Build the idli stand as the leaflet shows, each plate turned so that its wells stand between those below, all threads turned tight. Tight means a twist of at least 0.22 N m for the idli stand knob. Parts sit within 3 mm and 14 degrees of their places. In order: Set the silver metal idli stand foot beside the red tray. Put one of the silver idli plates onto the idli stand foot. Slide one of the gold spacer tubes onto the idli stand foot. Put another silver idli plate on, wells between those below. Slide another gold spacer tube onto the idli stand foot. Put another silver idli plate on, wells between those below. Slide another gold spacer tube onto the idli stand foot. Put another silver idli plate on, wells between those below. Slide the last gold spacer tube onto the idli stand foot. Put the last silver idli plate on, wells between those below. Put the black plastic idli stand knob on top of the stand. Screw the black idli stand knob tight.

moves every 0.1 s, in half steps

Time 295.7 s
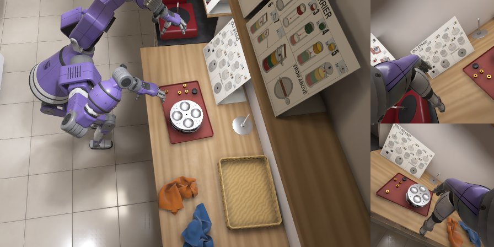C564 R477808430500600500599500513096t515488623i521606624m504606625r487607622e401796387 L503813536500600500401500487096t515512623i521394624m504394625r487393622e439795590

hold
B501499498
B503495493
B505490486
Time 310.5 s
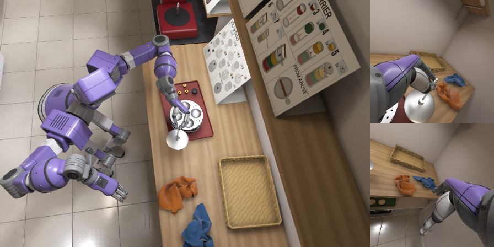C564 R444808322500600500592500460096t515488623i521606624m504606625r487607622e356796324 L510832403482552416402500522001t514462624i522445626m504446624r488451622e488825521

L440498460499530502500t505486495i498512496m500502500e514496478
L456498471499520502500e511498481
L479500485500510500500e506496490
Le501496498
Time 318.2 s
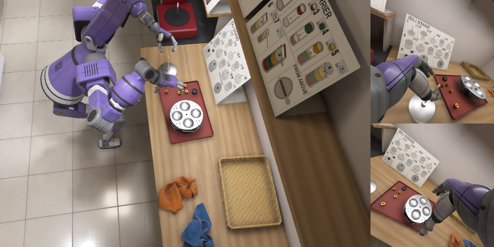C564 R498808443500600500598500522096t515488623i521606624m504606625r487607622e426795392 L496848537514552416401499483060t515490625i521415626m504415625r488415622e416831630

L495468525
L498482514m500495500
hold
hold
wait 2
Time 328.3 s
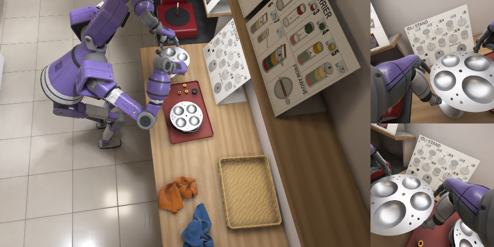C564 R509846498493596526596500527050t513502624i514591625m506544573r490540565e472848422 L498846540508596473404500473050t513497624i514408625m506456572r490460564e441811613

R453508571e524488533 L454508566e434512557
R466518550e513496522 L467516548
R484526525e502510510 L482524524
R495530509e494516500 L494528508
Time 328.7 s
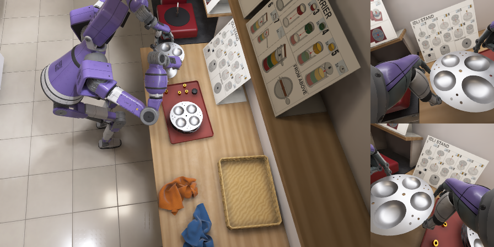C564 R503850507493596526596500527050t513502624i514591625m506544573r490540565e476847427 L492850549508596473404500473050t513497624i514407625m506456572r490460564e430814622

R499520502 L498518499
R500506500
hold
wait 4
L500500500
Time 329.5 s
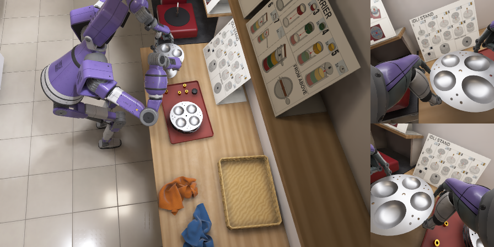C564 R503851508493596526596500527050t513502624i514591625m506544573r490540565e475849426 L491851549507596474404500473050t513497624i514407625m506456572r490460564e430815622

R499502502
L500502500
R500504500 L500502497
R500506500 L500504497
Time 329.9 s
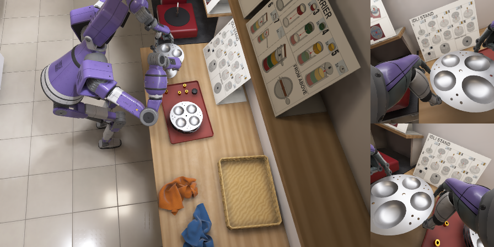C564 R503852508493596526596500527050t513502624i514591625m506544573r490540565e475849426 L491852549507596474404500473050t513497624i514408625m506456572r490460564e430815622

R501506498 L500504497
hold
hold
L500500497
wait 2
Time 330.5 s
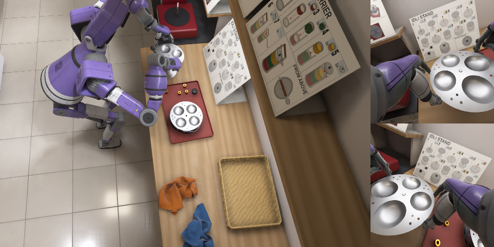C564 R503853508493596526596500527050t513502624i514591625m506544573r490540565e475849426 L491853549507596474404500473050t513497624i514408625m506456572r490460564e430816623

hold
R500516500 L501514498
R500534500 L501532498
R502548501 L498546499
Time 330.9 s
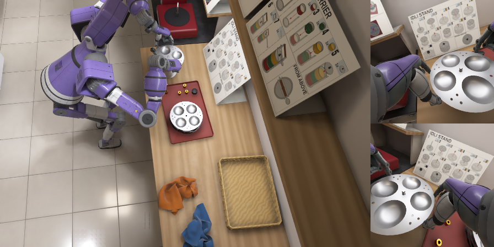C564 R503857508493596527596500527050t513502624i514591625m506544573r490540565e473851425 L492857549507596474404500473050t513497624i514408625m506456572r490460564e430818623

R502558501 L498558499
R500564500 L500562497
R500562500 L500562497e500526503
R500564500e475526484 L498562499e500526500
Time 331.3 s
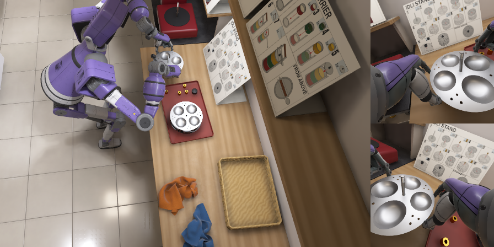C564 R503871508492596527596500527050t513502624i514591625m506544573r490540565e469858422 L492871549507596474404500473050t513497624i514407625m506456572r490460564e430824623

R500560500 L500558497e500528500
R498550499 L500550497
R498540499 L500538497
R500528500 L500526497
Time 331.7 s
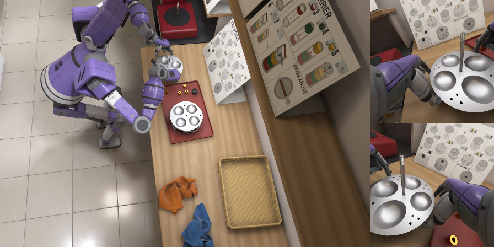C564 R503880508493596527596500527050t513502624i514591625m506544573r490540565e464862420 L491880549507596474404500473050t513497624i514407625m506456572r490460564e430829623

R501520498 L500518500
R502512494i501500500 L499510504t502500500
R503506490t502500500m500500501r500500501 L497504510t502501500m500500501r500500501
R506502481i500501500m500500502 L494502516m500500502r500500502
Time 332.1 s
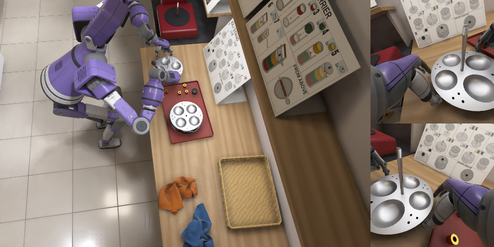C564 R503882506493596527596500527050t515502624i515591625m506544573r490540565e463863419 L491882551507596473404500473050t515498624i515408625m506456573r490460565e429831624

R505502478t500499500 L494502519
R503500487r500500501 L495502512t500501500
hold
L500500500
hold
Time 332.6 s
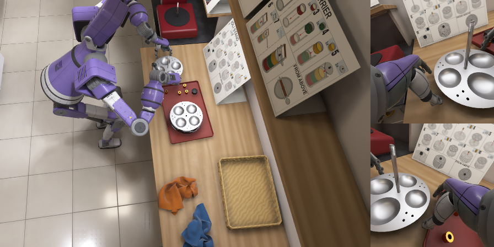C564 R504882504493596527596500527052t515501624i515592625m506544575r490540566e461862416 L490883553507596473404500473051t515498624i515408625m506456574r490460566e426831625

hold
hold
R501482493 L499482504
R500464482502496501500t500503500i500496500 L499462507
R494462461507488504500t500509500i500490500 L498442506e495466503
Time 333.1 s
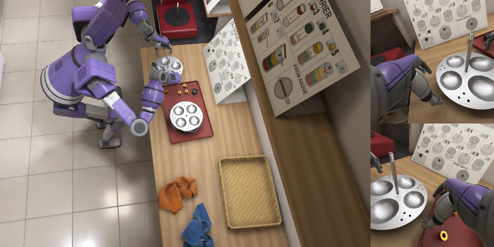C564 R504878501491596528596500530049t515502624i515590625m506544575r490540566e461860415 L490877554507596473404500473051t515498624i515408625m506456574r490460566e425829626

R486470439512478505500t500512500i500487500 L497428503i500499500e495458506
R481484424516472506500t500512500i500487500e427440410 L499416502e497458500
R478490421516470509500t500511500i500489500 L501404498e503458497
R483492436515476507500t500510500i500495500 L501404498e505450494
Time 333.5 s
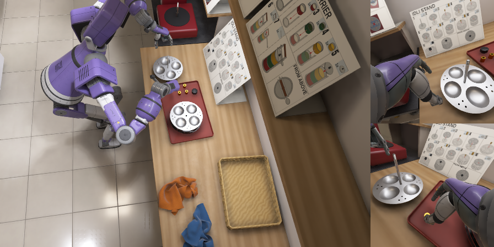C564 R499874486481592535588500548027t515517624i515574625m506544575r490540566e448848398 L490858554508596473404500473051t515498624i515407625m506456574r490460566e425820626

R489496454510484506500t500503500 L500410497
R497496476505492504500t500498500i500498500m500500499r500500499 L501426498
Rt500499500i500498500m500500499r500500499 L501450498
Rt500501500i500499500 L503474500
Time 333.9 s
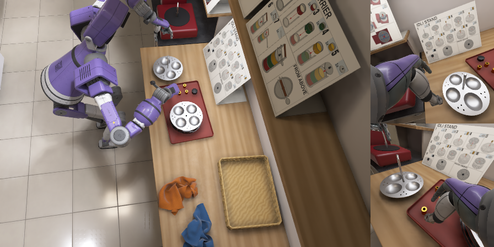C564 R498873481477590537585500553025t515518624i515572625m506544574r490540565e442841393 L490844553507596473404500473051t515498624i515407625m506456574r490460566e425812625

R500500500500500500500 L500494500
Rt500504500i500499500m500500501r500500501
Rt500501500m500500501r500501500
Rt500502500r500500501
Rm500500499r500500499
Ri500499500 L500500500
Rt500501500m500501500r500499500
Rm500500501r500500501
hold
R499502502t500503500i500498500
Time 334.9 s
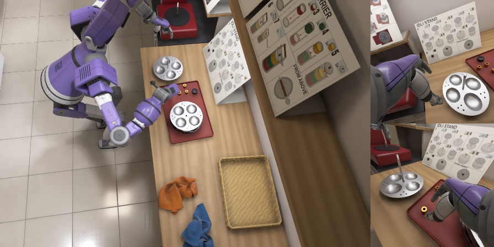C564 R498873481477590537585500553020t515522624i515571625m506543574r490540566e442841393 L490844553507596473404500473051t515498624i515407625m506456574r490460566e426812624

R498514506
R495528512t500505499i500496499m500500497r500500497
R493534515t500501500i500499500m500501500r500500499
R491534516t500504499i500497499m500500499r500500499
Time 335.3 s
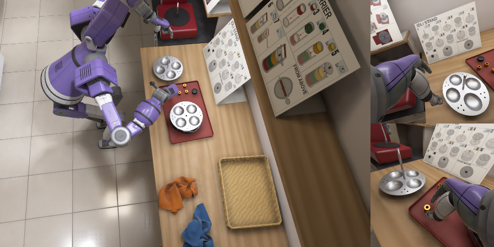C564 R497879484477590537585500553015t515526624i515569625m506544573r490540565e442844394 L490844553507596473404500473051t515498624i515407625m506456574r490460566e426812624

R494528513t500499501i500500501m500500502r500500502
R494524510t500502500i500498500m500500501r500500501
R495514506t500503500i500498500m500500498r500500498
R499508502t500504500i500497500m500500501r500500501
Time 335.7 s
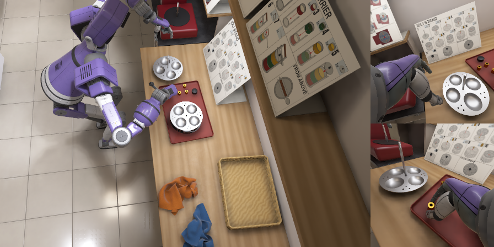C564 R496883486477590537585500553012t515528624i515567625m507544573r490540564e442846394 L490844553507596473404500473051t515498624i515407625m506456574r490460566e426812624

R500502500t500504500i500497500m500500501r500500501
Rt500504500i500497500
Rt500504500i500496500
Rt500504500i500496500
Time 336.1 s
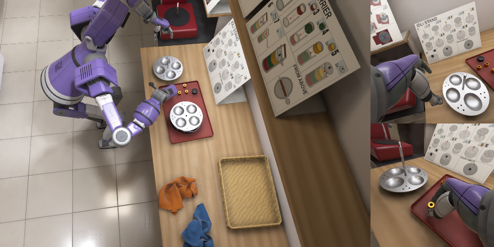C564 R496883486477590537585500553006t516532624i515563625m507543574r490540566e442847394 L490844553507596473404500473051t515498624i515407625m506456574r490460566e426812624

Rt499504500i500496500
Rt500502499i500498499
Rt500504499i500497499m500500497r500500498
Rt501506499i501495499r500500497
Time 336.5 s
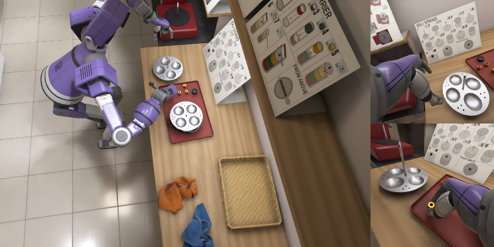C564 R496883486477590537585500553005t515533624i515563625m507544573r490540565e442847394 L490844553507596473404500473051t515498624i515407625m506456574r490460566e426812624

R500498500m500500497
R500482503t500505499m500500497r500500497
R501464508
R501450524500504500500
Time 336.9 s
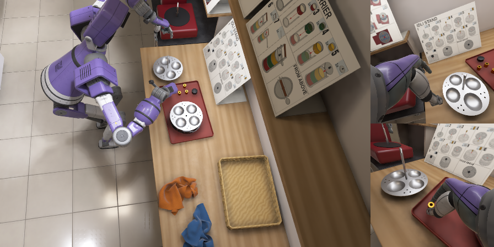C564 R496878487477590537585500552004t515534625i516562626m507544569r490540562e443846395 L490844553507596473404500473051t515498624i515407625m506456574r490460566e426812624

R500442540500508500500
R502436557500512500500
R503434565500512500500
R503432571500514500500m500500499r500501499
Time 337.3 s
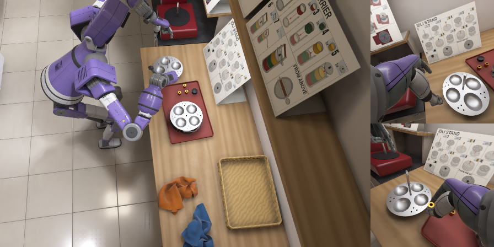C564 R497864500480590539589500545004t515534625i516562626m507544569r490540561e455851404 L490844553507596474404500473051t515498624i515407625m506456574r490460566e426812624

R500434571500514500500
R499432572501514498500
R502434572501514498500
R502438575500514500500
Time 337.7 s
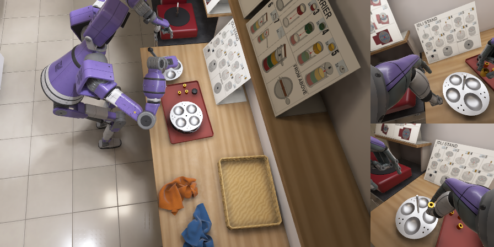C564 R497850516485590541594500535004t515534625i516562626m507544568r490541561e472851422 L490844553507596474404500473051t515498624i515407625m506456574r490460566e426812624

R501448574500514500500
R499474560500510500500
R501496545500508500500e519488542
R502504523
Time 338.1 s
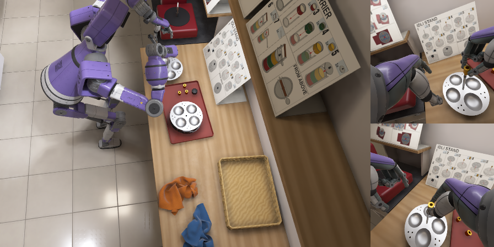C564 R497845528488590542596500528004t515534625i516562626m507544568r490541561e481846438 L490843553507596473404500473051t515498624i515407625m506456574r490460566e426812624

R499502507501502498500
hold
R500500500
hold
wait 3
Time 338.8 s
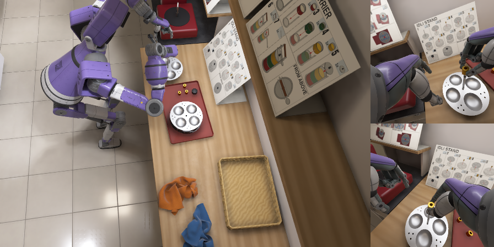C564 R498845528488590542596500527004t515534625i516562626m507544568r490541561e481846438 L490844553507596473404500473051t515498624i515407625m506456574r490460566e425812624

R498508499
R496514499499500502500
R496516499
R500512500
